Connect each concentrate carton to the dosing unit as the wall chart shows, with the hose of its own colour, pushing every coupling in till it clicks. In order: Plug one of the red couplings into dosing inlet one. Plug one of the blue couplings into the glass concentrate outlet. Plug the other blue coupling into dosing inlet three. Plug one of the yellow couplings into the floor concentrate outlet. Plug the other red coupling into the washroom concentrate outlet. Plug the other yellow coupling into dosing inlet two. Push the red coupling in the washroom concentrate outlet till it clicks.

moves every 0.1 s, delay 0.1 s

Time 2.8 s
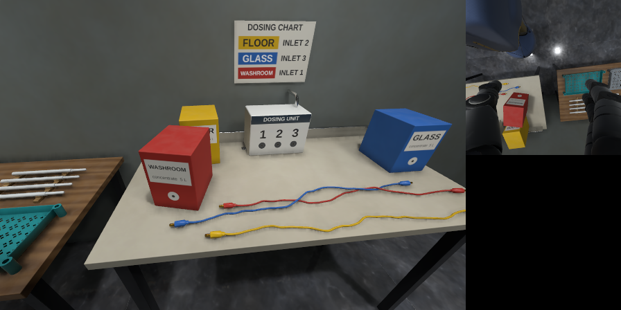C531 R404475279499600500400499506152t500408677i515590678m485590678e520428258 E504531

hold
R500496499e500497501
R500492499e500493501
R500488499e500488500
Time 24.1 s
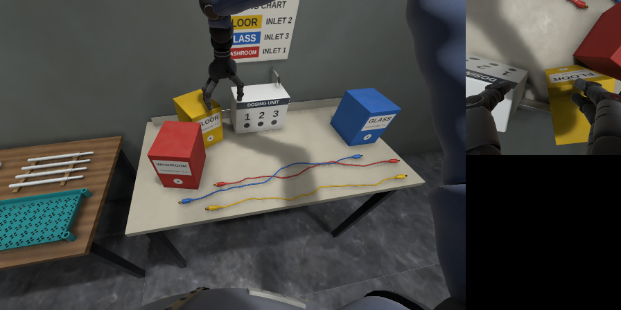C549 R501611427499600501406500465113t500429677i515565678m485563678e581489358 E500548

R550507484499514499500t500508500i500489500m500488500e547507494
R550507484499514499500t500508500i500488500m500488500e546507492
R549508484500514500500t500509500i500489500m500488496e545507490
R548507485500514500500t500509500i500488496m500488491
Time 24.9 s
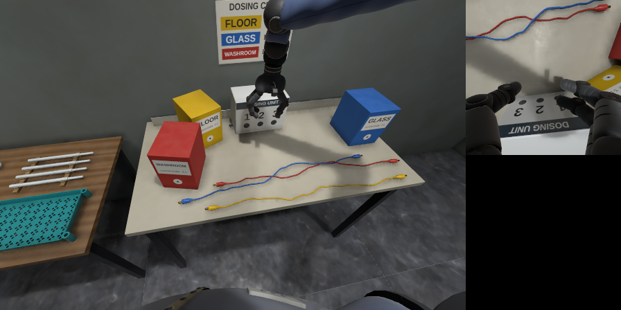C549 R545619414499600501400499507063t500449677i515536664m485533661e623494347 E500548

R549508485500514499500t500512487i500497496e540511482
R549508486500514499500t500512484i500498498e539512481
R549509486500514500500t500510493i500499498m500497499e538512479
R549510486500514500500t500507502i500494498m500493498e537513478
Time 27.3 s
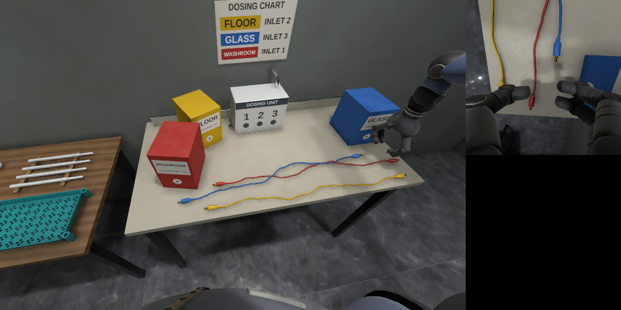C548 R676651396501600500484500599042t500467659i515532660m485531660e687529294 E500548

R532517502500510498500e499515507
R522517502501507498500e498510507
R513515501501504499500
R505508499501502499500
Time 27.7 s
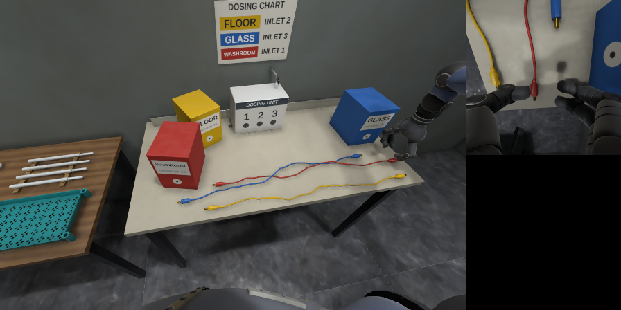C548 R689659396502600500497500600042t500467659i515532660m485531660e687535294 E500548

hold
hold
hold
R499499500
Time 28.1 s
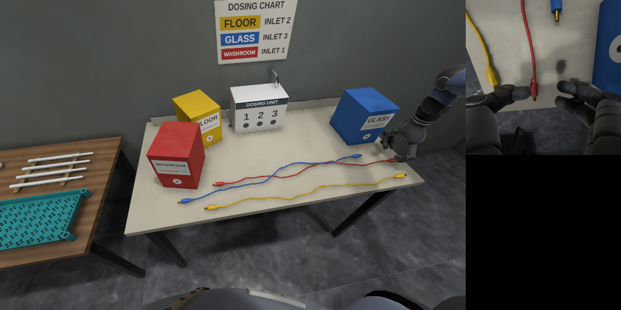C548 R689661397503600500498500600042t500467659i515532660m485531660e687536294 E500548

hold
R498500496
R496502489
R495504486500501500500
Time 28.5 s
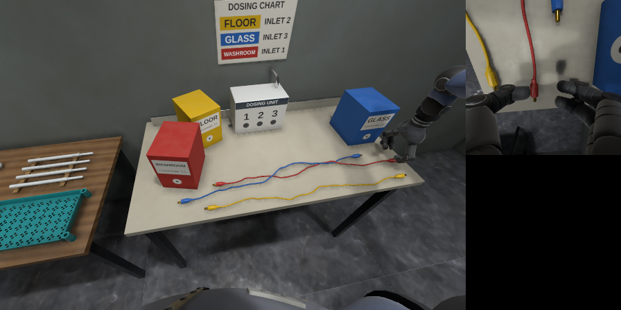C549 R689662395503600500498500600042t500467659i515532660m485531660e688537293 E500548

R495505487
R497504492
hold
hold
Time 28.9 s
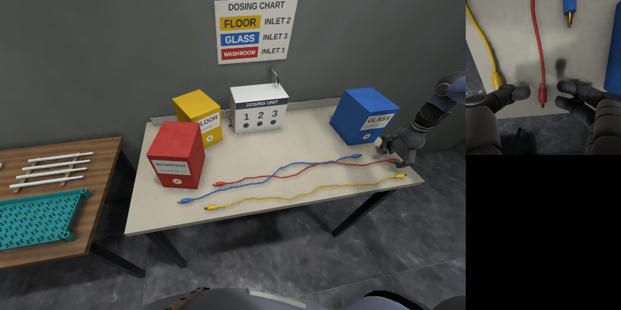C548 R688664392503600500499500600042t500467659i515532660m485531660e689538290 E500548

R499498499
hold
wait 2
R499497499
hold
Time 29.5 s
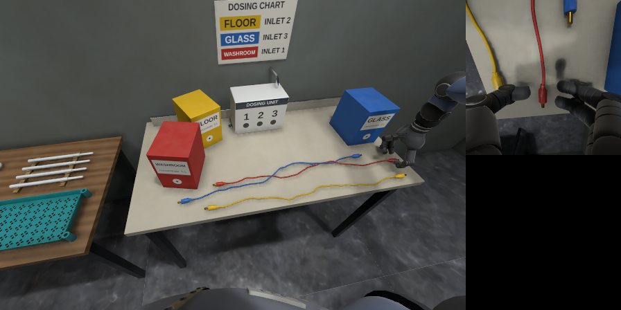C548 R688664392502600500499500600042t500467659i515532660m485531660e689538290 E500548

hold
hold
R499500502t500507500i500495500m500495500
R499502504
R498504504i500495500m500495500
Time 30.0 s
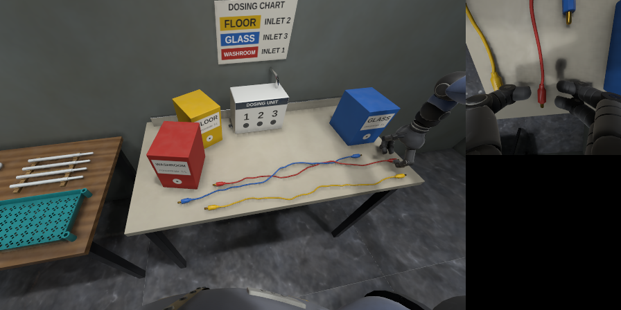C548 R688665392502600500499500600037t500470659i515530660m485530660e689538291 E500548

R498506503t500499500i500499500m500500501
R499507501t500502498i500497499m500497499
R500508500t500501500i500498500m500498500
R499507501t500503498i500496498m500495498e498509506
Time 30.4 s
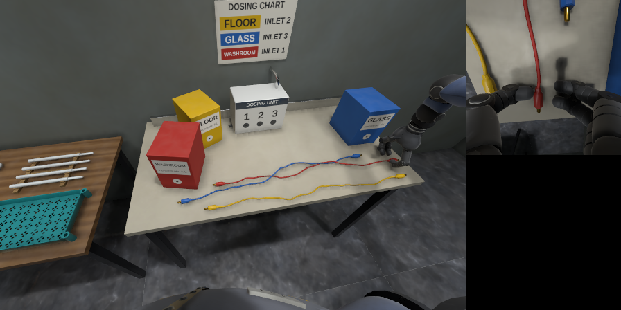C548 R688668394503600500499500600031t500473658i515526660m485526660e688539293 E500548

R499505501t500509497i500491497m500491497e498510506
R499503500t500501500i500499500m500499500e499509504
Rt500504499i500496499m500497499
Rt500495503i500505503m500504502
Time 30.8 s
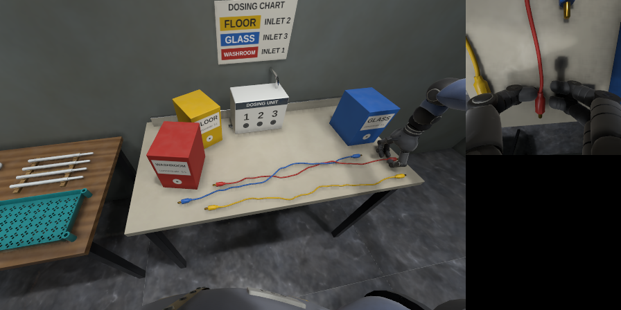C548 R688671394503600500499500600020t500478656i515520658m485520658e688543294 E500548

Ri500506503m500504502
Rt500501502i500500503m500498502
Rt500504501i500497502
R500500498500501500500t500505501
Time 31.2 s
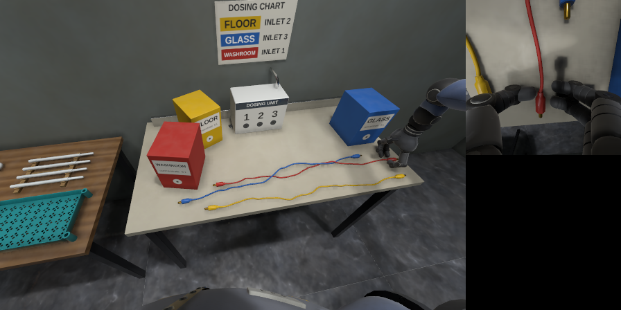C548 R688671395503600500499500600022t500477658i515522659m485522660e688543294 E500548

R501500496500502500500t500504500i500496500m500495500
R501500496t500503500i500496500m500495500
Rt500502500i500496500m500495500
R499500498t500497501i500496501m500501500
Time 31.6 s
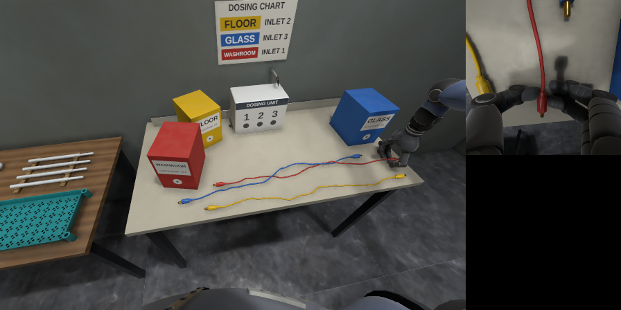C548 R689671394502600501501499600011t500482658i515516659m485516660e689543293 E500548

Ri500496501m500501500
Ri500496501
Ri500496501
Ri500496501
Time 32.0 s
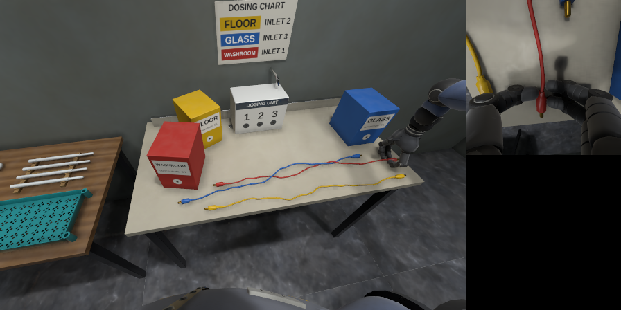C548 R689671394502600501501499600012t500480658i515512659m485517660e689543293 E500548

Ri500496501
Ri500496501
Ri500496501
Ri500496500
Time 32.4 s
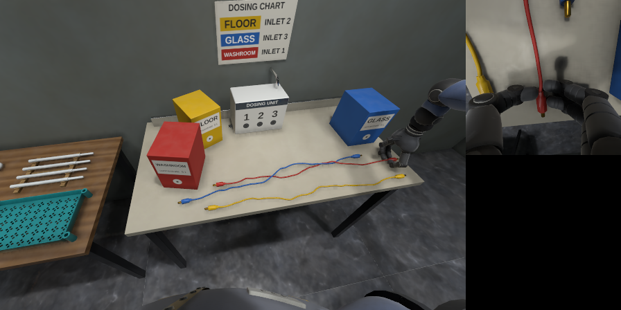C548 R689671394502600501501499600010t500480658i515508659m485517660e689543293 E500548

Ri500496500
Rt500504499i500499499m500498499
Rt500511495i500494496m500492496
Rt500517491i500489493m500487493
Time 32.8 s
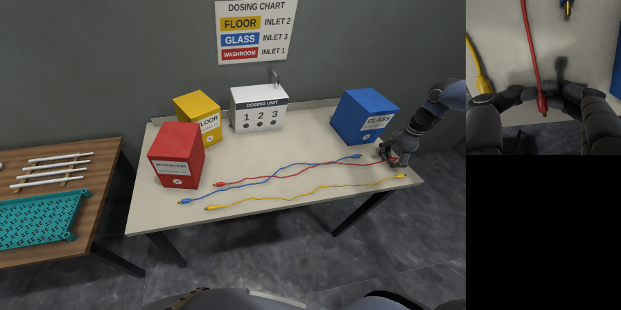C548 R689671394502600500501500600006t500482658i515505659m485516659e689543293 E500548

R499498499t500517490i500488492m500486493
R497490499i500488494
R494480498t500513493i500490495m500488495
R488472497500498500500t500510496i500493497m500491497
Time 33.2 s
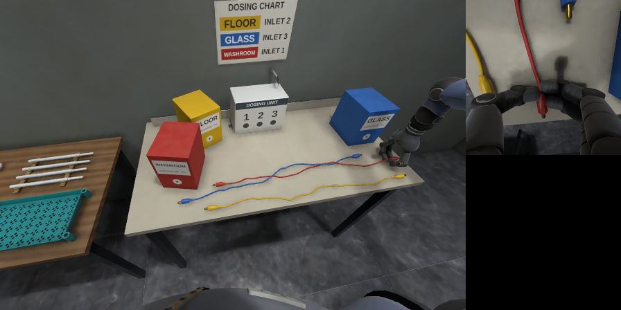C549 R688669393502600501501499600002t500485657i515504658m485515658e689543292 E500548

R482469495500496500500t500508497i500494498m500493498
R475465494499494499500t500510495i500492496m500491496e500488497
R469463494499493499500t500512494i500490495m500489495e499487499
R462462496499492500500t500514492i500489494m500487494e498487501
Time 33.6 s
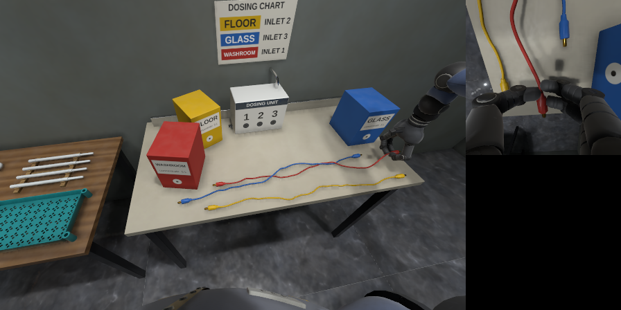C548 R677653392503600501493499600002t500485658i515504659m485515660e690537288 E500548

R460463496499491500500t500516491i500488493m500485493e497489504
R458464498499490500500t500517490i500487492m500485492e495488508
R457465500499489500500m500485492e493487512
R456466504499488500500i500486492e491485515
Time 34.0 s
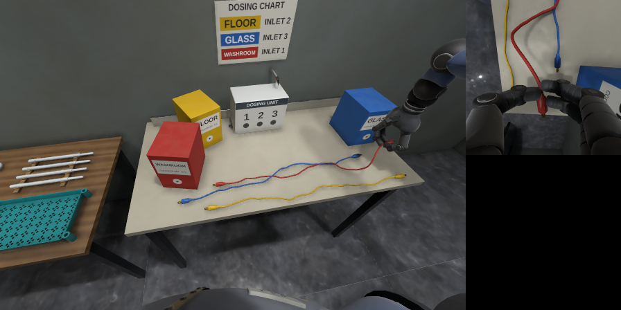C548 R660638391504600502478499597001t500485658i515504659m485515660e689531289 E500548

R456466508500487501500e488479518
R457468512499487500500e483471523
R458470516499486500500m500484492e479468527
R458472521500486500500t500515491i500488493m500486493e475466529
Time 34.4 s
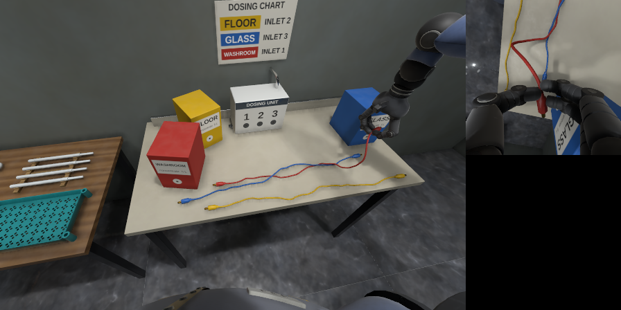C548 R641624396504600502458499591001t500485658i515504660m485515660e682519299 E500548

R458475524500485500500t500513493i500489494m500487494e474469529
R458478525500484500500t500512494i500490495m500489495e474479531
R457483526501484501500t500510495i500492495m500490495e474486531
R455488526501483501500t500512493i500490494m500488494
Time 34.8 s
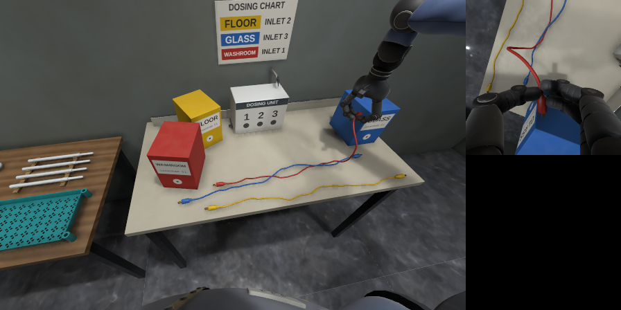C548 R623615408503600504438499578002t500485658i515503660m485515661e670507312 E500548

R453493523501483500500t500514492i500489493m500487493
R450498520501483500500t500516491i500487492m500485492e472494531
R449503516501483500500t500517490i500486491m500484492e472495529
R449508512501484500500t500517489m500484491e474500527
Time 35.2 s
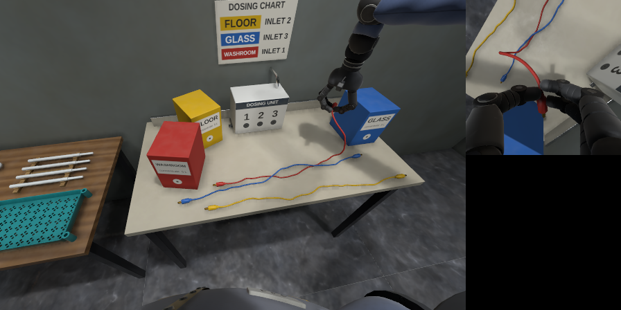C549 R605614416503600505422499562001t500485658i515504660m485515661e660504322 E500548

R449512508501485501500e476504526
R449515505501486501500e477506525
R449517503501488501500e476507524
R449519500501488501500
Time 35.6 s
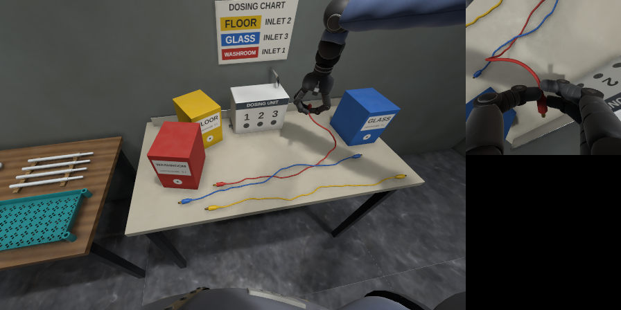C549 R583620420502600506410499543001t500485658i515504660m485515661e649503334 E500548

R450519499501489500500e479517524
R451520498501490500500t500516491i500487492m500485492e479519524
R451522497501490501500t500514492i500488493m500487493e474516524
R452523497501491501500t500511494i500490494m500489494e473514522
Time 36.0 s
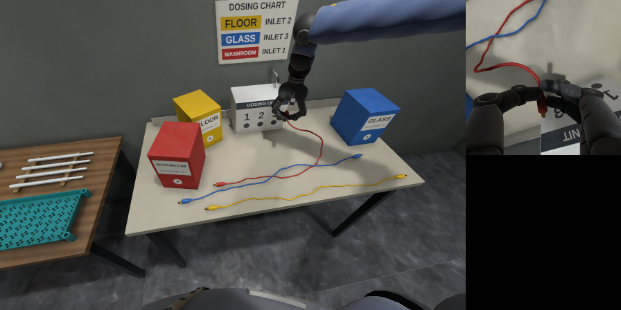C549 R559631420501600507403499526001t500485658i515504660m485515661e634509347 E500548

R452524498501491501500t500508496i500493496m500491496e472515522
R453525499500492501500e469517523
R455526501500492501500t500510495i500491495m500489495e468518522
R458528504501493501500t500509495i500492495m500490495e468520521
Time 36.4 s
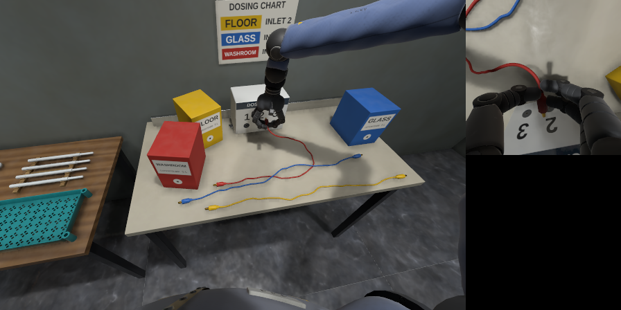C549 R541641420499600507401499515002t500485658i515504661m485515661e624513354 E500548

R464528508501495500500t500511494i500491494m500489494
R472526511501496500500t500512493i500490494m500488494
R480523512501497501500t500514492i500488493m500486493
R488517512t500516491i500487492m500485492
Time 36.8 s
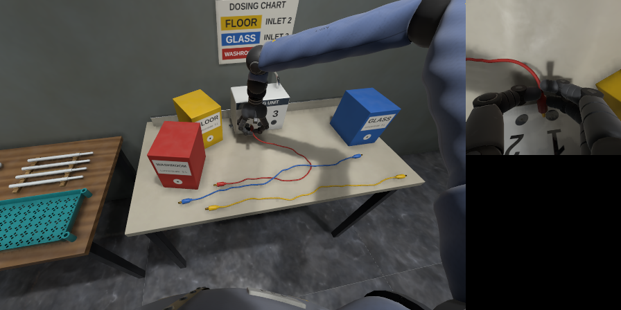C549 R526654425499600507400499506001t500485658i515503660m485515661e608523364 E500548

R494512510t500517489i500486490m500484491
Rt500516491i500487492m500485492
R499500500t500512493i500490494m500488494
Rt500509495i500492495m500491495
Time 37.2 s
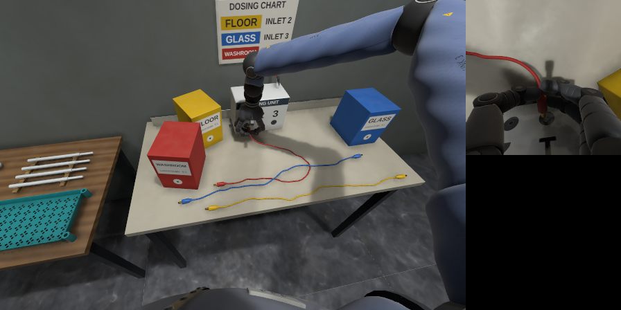C549 R525658428498600507400498506001t500485658i515503660m485515661e606526365 E500548

Ri500493496m500491496
hold
hold
R499499500
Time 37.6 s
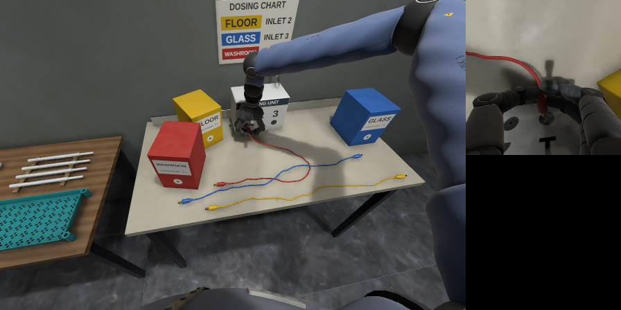C549 R525658428498600507400498506002t500485658i515503661m485515661e606526365 E500548

hold
R499499499
hold
hold
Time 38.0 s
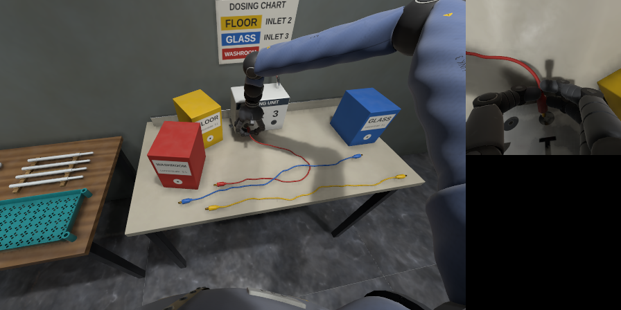C549 R525658428498600508400498506002t500485659i515503661m485515661e606526365 E500548

hold
hold
hold
hold
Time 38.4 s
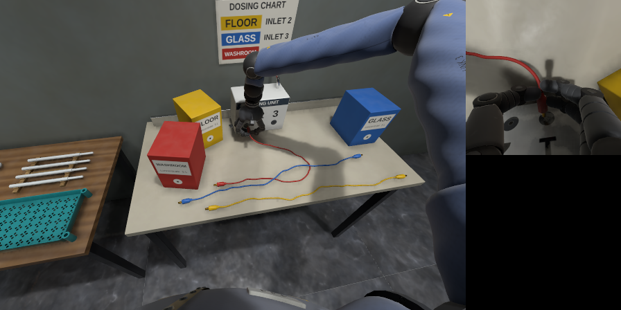C549 R525658428498600508400498506002t500485659i515503661m485515661e606526365 E500548

hold
hold
hold
hold
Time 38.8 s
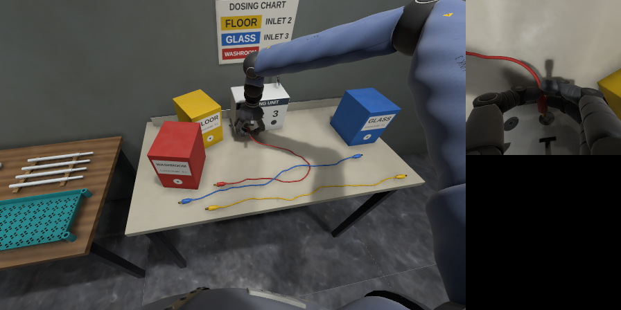C549 R525658428498600508400498506002t500485659i515503661m485515661e606526365 E500548

hold
hold
hold
hold
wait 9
